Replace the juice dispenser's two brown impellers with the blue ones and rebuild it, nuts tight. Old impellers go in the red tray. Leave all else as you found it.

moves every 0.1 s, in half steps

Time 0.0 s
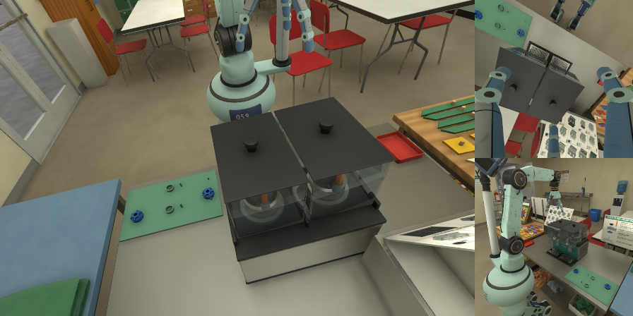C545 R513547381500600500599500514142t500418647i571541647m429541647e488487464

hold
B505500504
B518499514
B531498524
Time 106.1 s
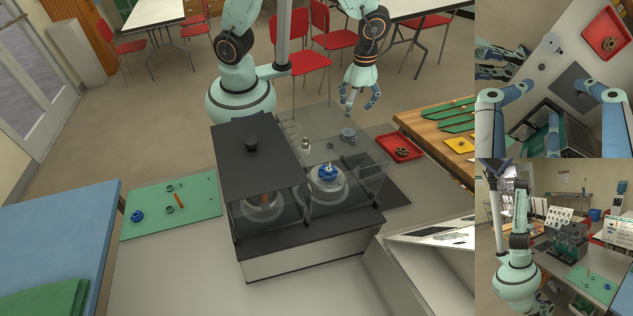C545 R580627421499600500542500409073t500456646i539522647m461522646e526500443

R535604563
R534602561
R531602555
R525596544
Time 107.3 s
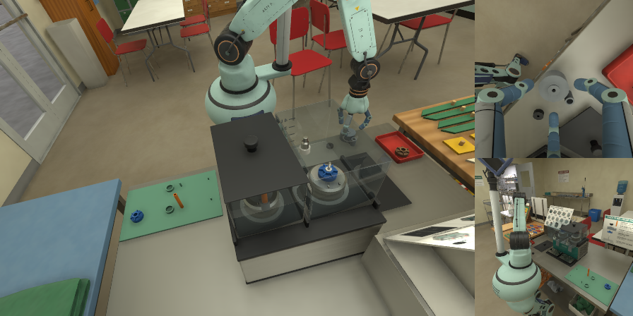C545 R589663438499600500542500409073t500456646i539522647m461522646e551521442

R502534500
R502528500
R500518500
hold
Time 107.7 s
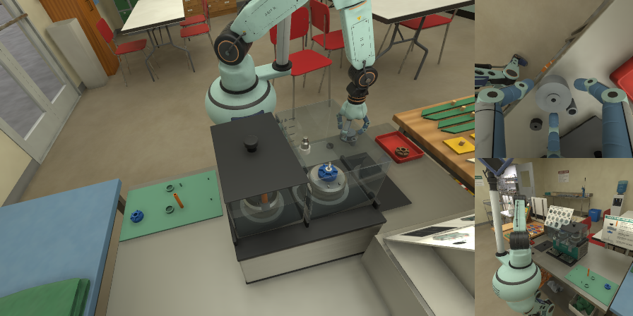C545 R589669438500600500541500409073t500456646i539522647m461522646e554526441

hold
hold
Rt500505500i496498500m504498500
hold
Rt500505500i496498500m504498500
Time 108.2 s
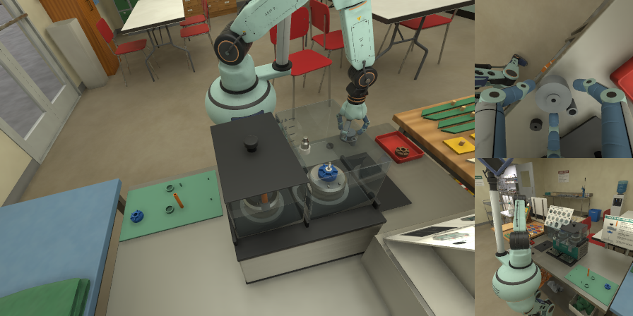C545 R589669438500600500541500409067t500459647i536521647m464521646e554526441

Rt500505500i496497500m504498500
Rt500505500i496497500m504498500
Rt500505500i496497500m504498500
Rt500505500i495498500m504498500
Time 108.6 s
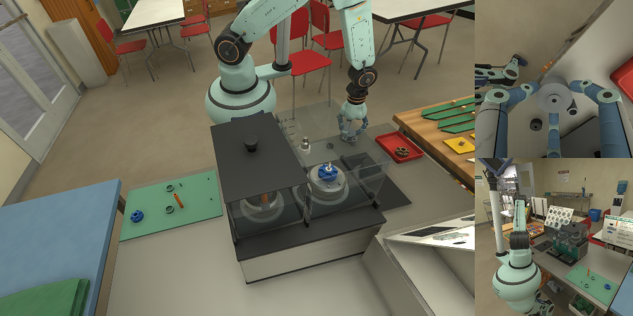C545 R589669438500600500541500409056t500465647i532518647m468518647e554526441

Rt500505500i495498500m504498500
Rt500503499i496498499m504498499
Rt500508497i489493496m512493496
Rt500514495i482489493m519489493
Rt500515495i480489492m520488492
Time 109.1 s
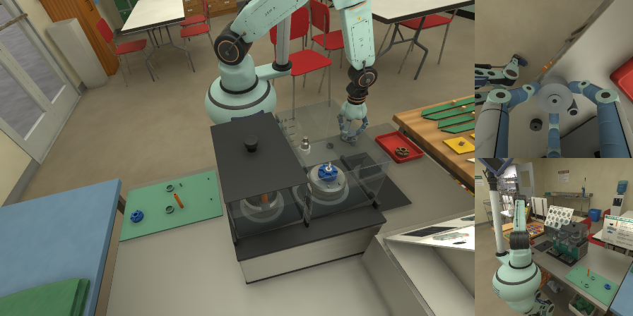C545 R589669438500600500541500409052t500468646i530517646m470518646e554526441

R500488498
R497464496m519489493
R491438487
R484416471
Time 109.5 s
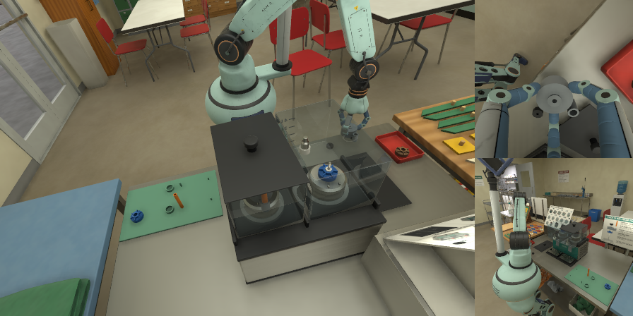C545 R588659435500600500542499409051t500468646i530517646m470517646e550520442

R475404456
R472398448
R469396445
R469398443
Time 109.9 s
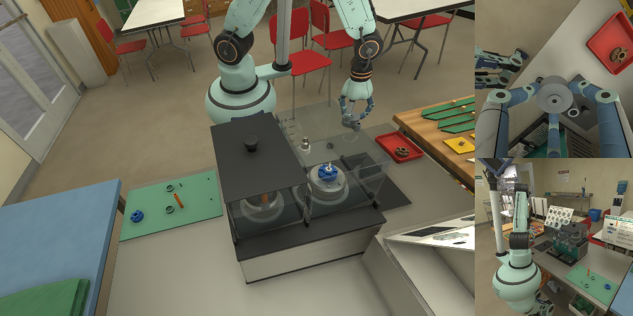C545 R582636424501600500542499409051t500468646i530517646m470517646e533505441

R468398441
R468396439500500502500
R468396439
R468400439
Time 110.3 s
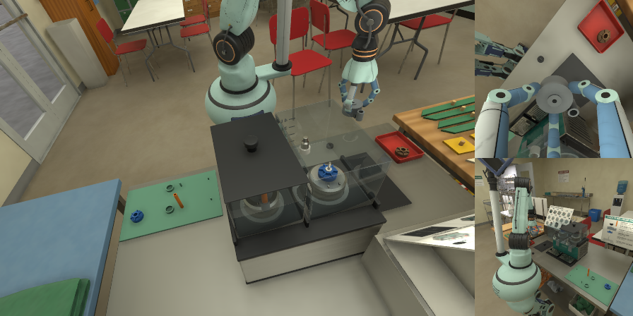C545 R575614411501600500542500409051t500468646i530517646m470517646e517496444

R467400437
R465398437
R465400435
R464404432
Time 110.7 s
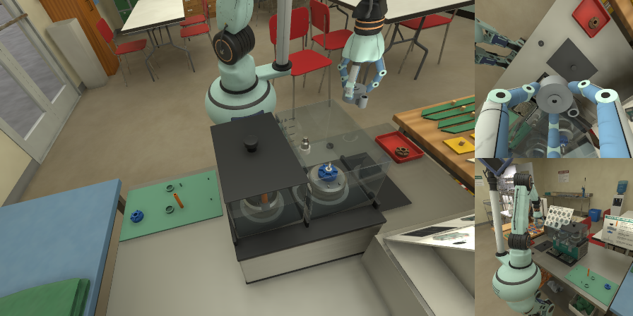C545 R568595399501600500542500409051t500468646i530517646m470517646e506491446

R464412428
R462428428
R458450423
R452476412
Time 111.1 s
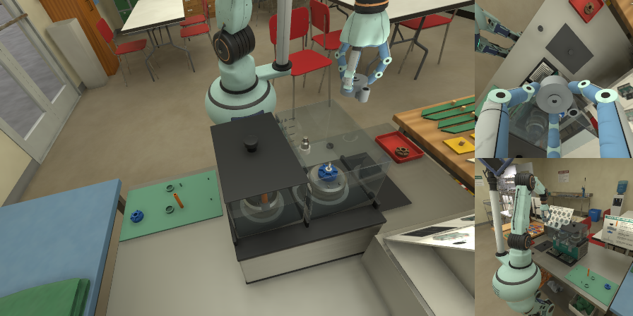C545 R559578383501600500542500409051t500468646i530517646m470517646e502491445

R448494400
R445500395
R444506393
R445514395498500502500
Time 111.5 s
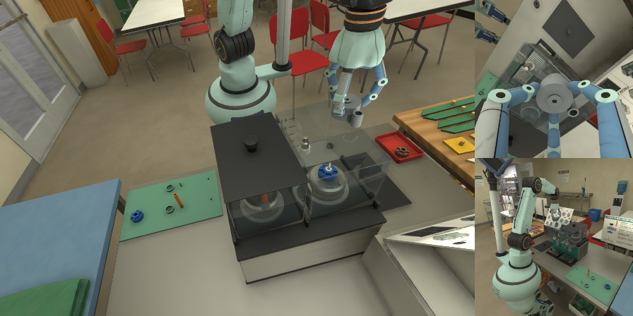C545 R546578357501600501542500409051t500468646i530517646m470517646e504496433

R449534404
R458562423
R474580448
R487586474
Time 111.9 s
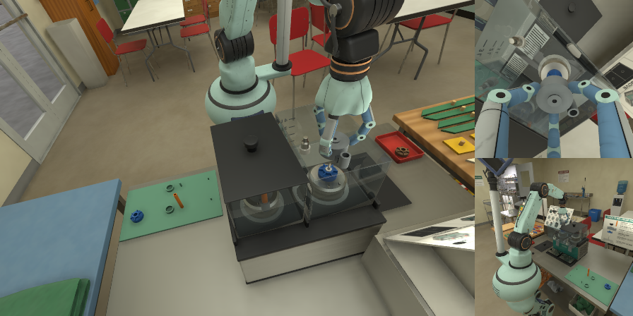C545 R537592342500600501542501409051t500468646i530517646m470517646e505505420

R497574493
R500556500
R502534500
R502516500
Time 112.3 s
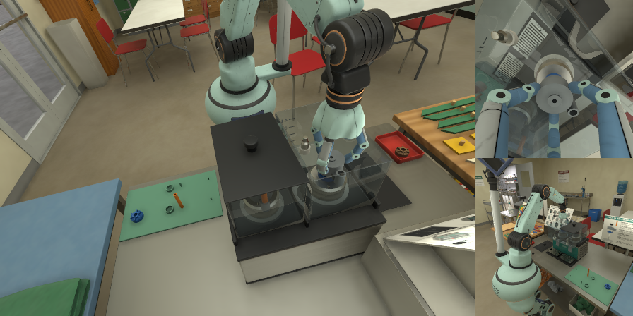C545 R537603342500600500542500409051t500468646i530517646m470517646e506508417

hold
hold
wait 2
R498502502
R499504504500502500500
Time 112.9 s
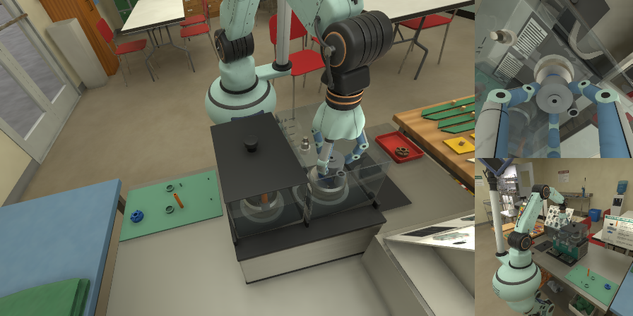C545 R537603342500600500542500409051t500468646i530517646m470517646e506508417

R498508502
R500510500
R500510500
R500510500
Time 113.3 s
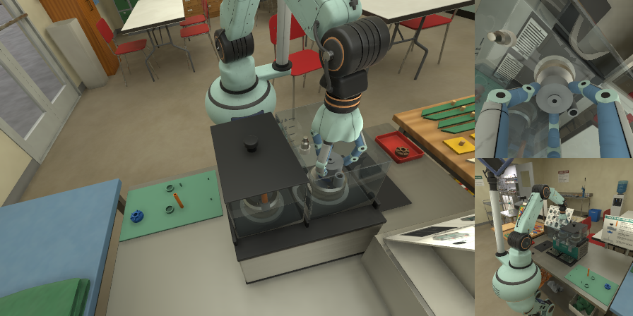C545 R537605342500600500541500409051t500468646i530517646m470517646e506508416

R500510500
R500512500
R500512500
R500510500
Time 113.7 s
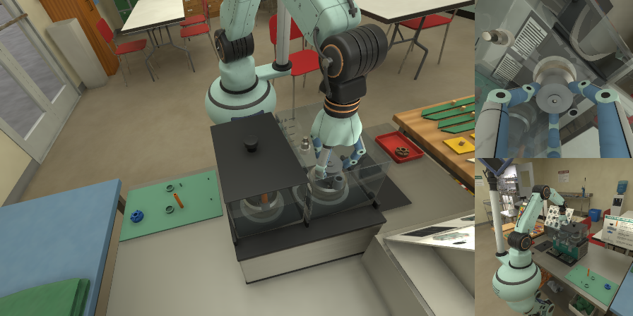C545 R537608342500600500541500409051t500468646i530517646m470517646e506509416

R500510500
R500510500
R500510500
R500512500
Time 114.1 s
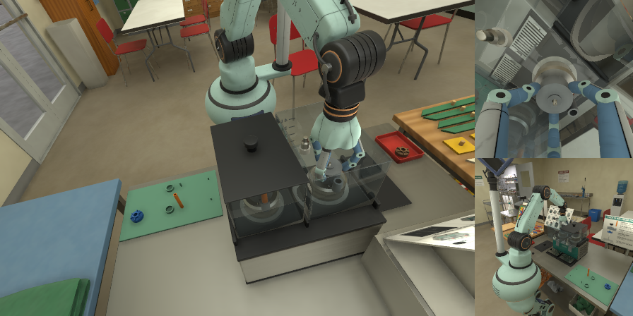C545 R537610342500600500541500409051t500468646i530517646m470517646e507509415

R500512500
R500500500
hold
hold
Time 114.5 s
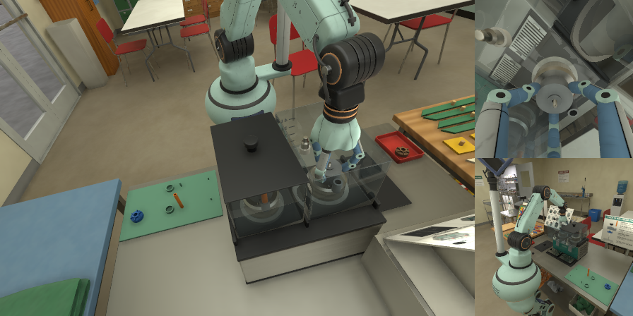C545 R537610342500600500541500409052t500467646i530517646m470517646e507510415

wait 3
Rt500513496i483490494m518491494
R500502500t500506498i492496498m508496498
Rt500499500i501500500m499500500
R500496500t500497500i502501500m498501500
R500478500t500496500i503502500m496502500
R500454500t500493500i505503500m495503500
R500424500i503502500m497502500
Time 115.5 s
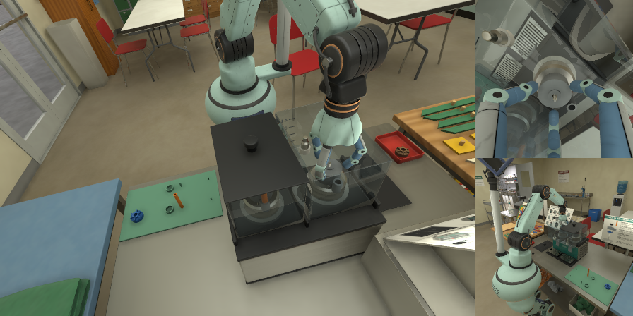C545 R537606342500600500541500409061t500462646i534519646m466520646e506508416

R500408502t500497500
R504412511
R509426523
R518452551
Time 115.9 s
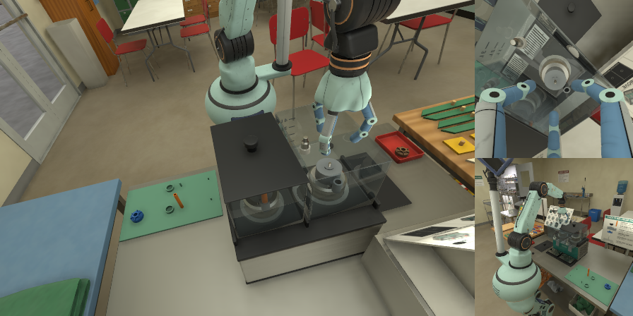C545 R538587345500600500541500409065t500459646i535520646m465520646e504503423

R530478580
R538492603
R540498612
R543500616
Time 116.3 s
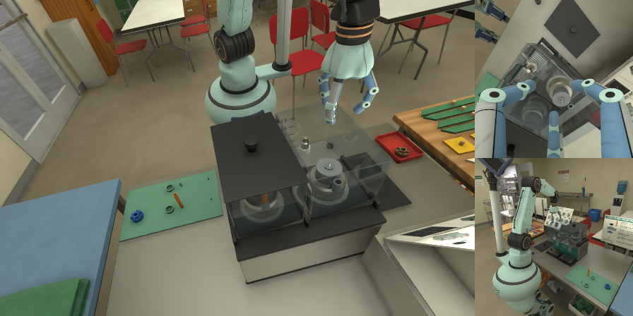C545 R546584366500600499541499409065t500459646i535520646m465520646e502494437

R543500614
R543500616
R543502614
R538508603
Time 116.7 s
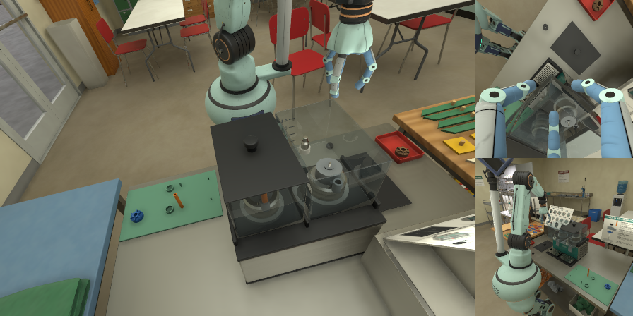C545 R555584391499600499541499409065t500459646i535520646m465520646e499489449

R533522587
R525554564
R519584543
R515606536
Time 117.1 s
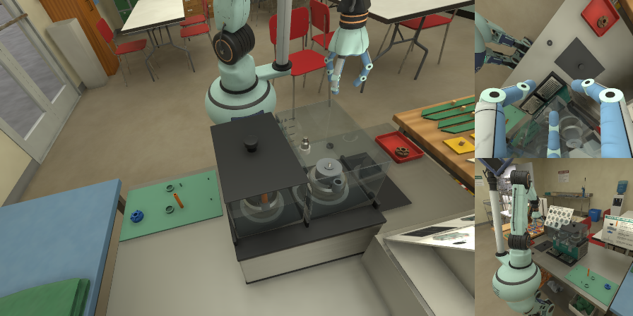C545 R561595406499600499541500409065t500459646i535520646m465520646e500488451

R515616534
R515616534500498498500
R513616534
R513618536
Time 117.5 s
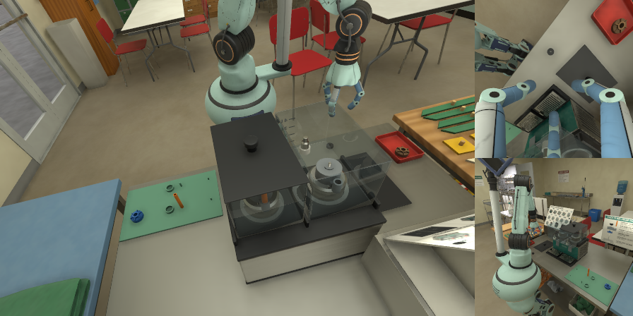C545 R564621414499600500541500409065t500459646i535520646m465520646e513494444

R515618536
R515618536
R513616534
R512614530
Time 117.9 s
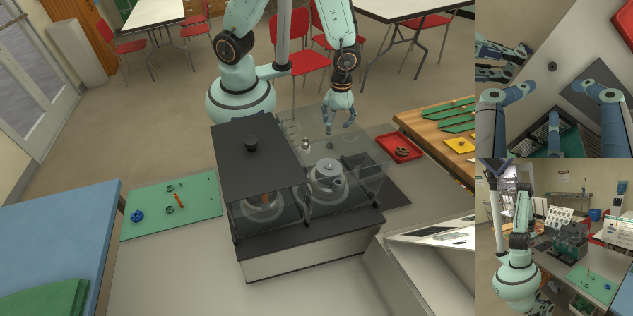C545 R567647422499600500541500409065t500459646i535520646m465520646e530506437

R511604526
R507582517
R503558507
R500528502
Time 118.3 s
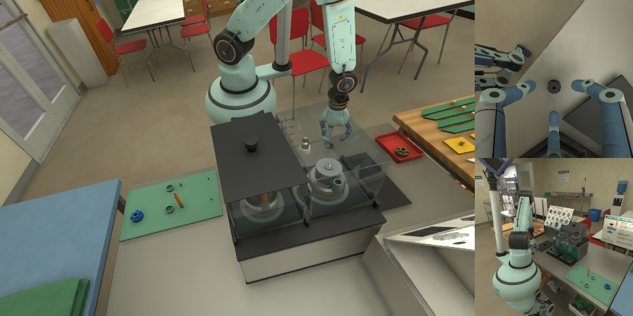C545 R568665426499600500541500409065t500459646i535520646m465520646e543519432

hold
hold
hold
hold
hold
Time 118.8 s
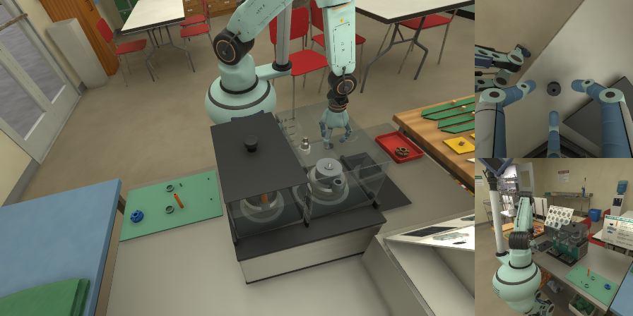C545 R568666426500600500541500409065t500459646i535520646m465520646e543520432

R500514498t500511500i490495500m510494500
R500526498
R502528498t500501500i498499500m502499500
R500524500t500506499i491495498m508495498
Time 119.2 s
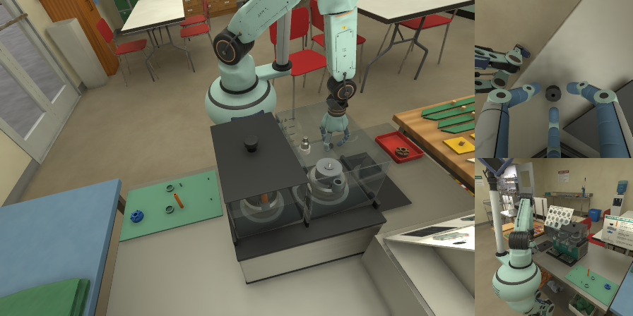C545 R568671426500600500541500409050t500467646i528516646m472516646e545523430

R498514500t500502500i497498500m503498500
Rt500509498i490494497m510494497
Rt500501501i501501501m499501501
Rt500504499i495497499m505497499
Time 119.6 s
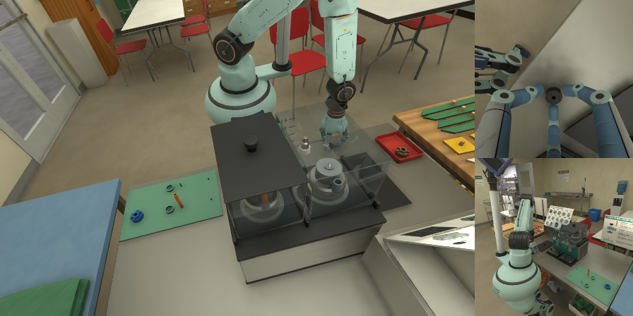C545 R568672426500600500541500409036t500473646i522513645m478513645e546525430

Rt500502501i499499502m501500502
Rt500503501m502499501
Rt500503501i498499501m502499501
Rt500504500i496498500m504498500
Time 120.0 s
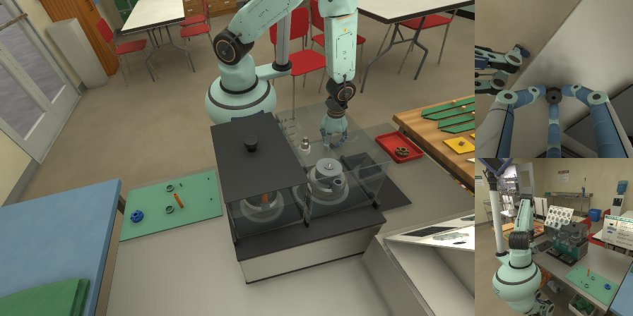C545 R568672426500600500541500409029t500477647i519511647m480511647e546525430

Rt500505500i495497500m504498500
Rt500505500i496497500m504498500
Rt500500501i499500500m504497500
Rt500504498i494497497m506497497
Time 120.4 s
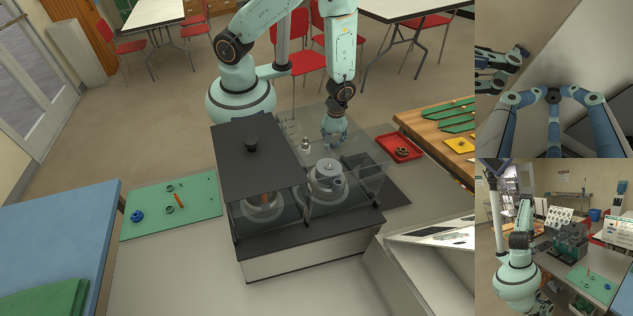C545 R568672426500600500541500409024t500479647i517510647m483510647e546525430

Rt500509495i488493493m511493493
Rt500510495
R500496500m510494495
R500476498502492500500
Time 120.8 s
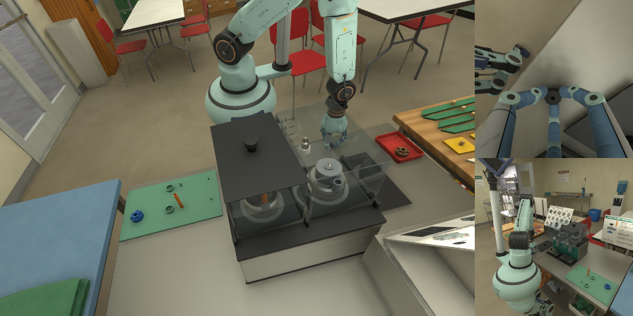C545 R568671426500600500542500409021t500480646i515509646m484510646e546525430

R499452496502482500500
R496422489500466500500i490493495
R492402481500450500500
R489390474500442500500t500510496i488492494m511493494
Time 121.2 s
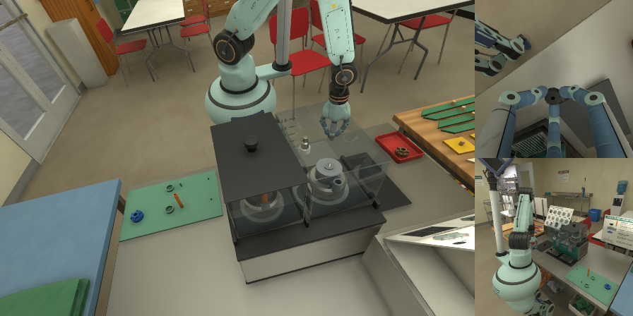C545 R567653422501600500567500426021t500480646i516509646m484510646e536512433

R488384470500440500500t500511495i486492493m513492493
R488382468500438502500t500513494i485491492m514491492
R488384468500440502500
R487384466500440502500
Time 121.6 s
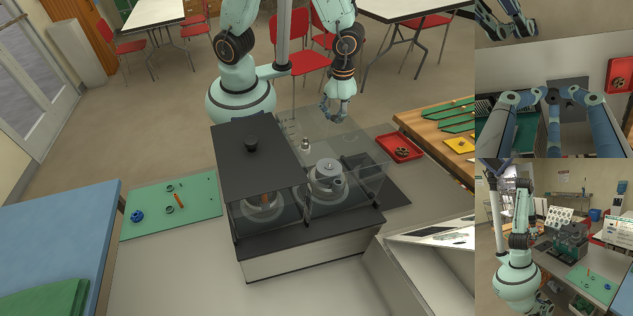C545 R564627415501600500593499463021t500481646i515509646m484509646e518497441

R487384466500440502500i486490492
R487384464500440502500
R486384460498440502500
R483388456498442502500
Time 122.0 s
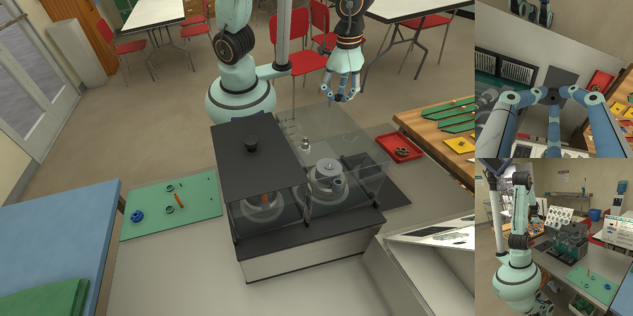C545 R561602407501600500600499508021t500481646i515509646m484509645e504490449

R483390452500440502500
R479404445500440502500
R477424435500440502500
R472456418498440502500
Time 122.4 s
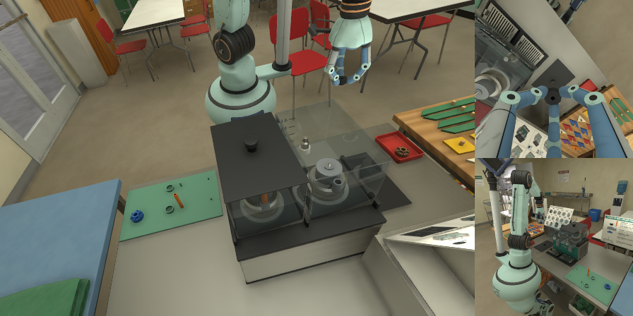C545 R557583394501600501586499551021t500481646i515509646m485509645e498488451

R465482403498440500500
R461494392498440500500
R460498388498440502500m513490493
R459504384498440502500
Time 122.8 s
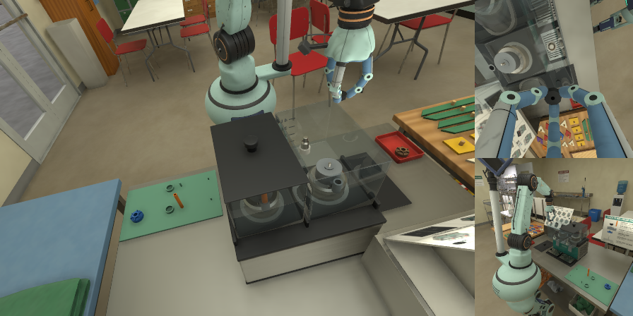C545 R548581371501600501554499584021t500480646i515509646m484509646e501492442

R459512384498442500500
R460526388498442500500
R461542394498440500500
R469558412498440500500
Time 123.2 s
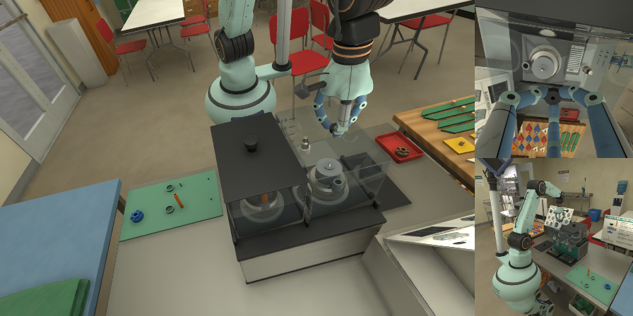C545 R539588348501600502513498599021t500480646i515509646m484509646e504501426

R478568439496444501500
R488562468496462501500
R496548489498480500500
R500526498t500511495i489491494m511492494
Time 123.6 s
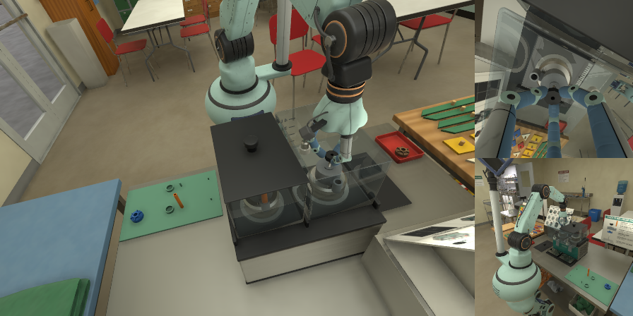C545 R537600342501600501488499599021t500480646i515509646m484509646e505507417

R500508500t500509496i491493495m508493496
R500502502498500500500
hold
R500500500
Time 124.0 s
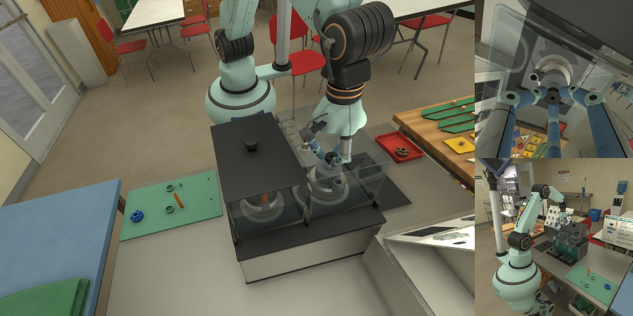C545 R537600342500600500488500599021t500480646i515509646m484509646e505507417

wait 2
R500502502
R500506502
R500510502
R500512500
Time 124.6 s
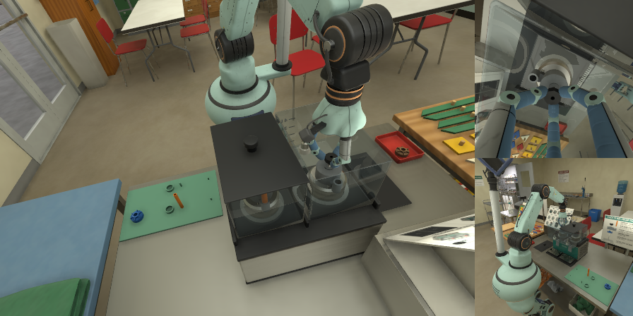C545 R537601342500600500488500599021t500480646i515509646m484509646e505507417

R500512500
R500512500
R500498500
hold
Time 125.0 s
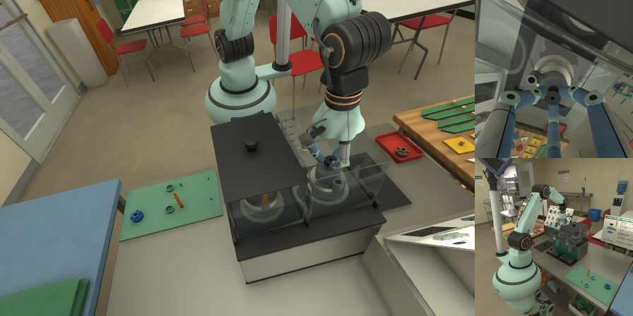C545 R537603342500600500488500599022t500480646i515509646m484509646e506507417

hold
hold
Rt500510496i492492496
hold
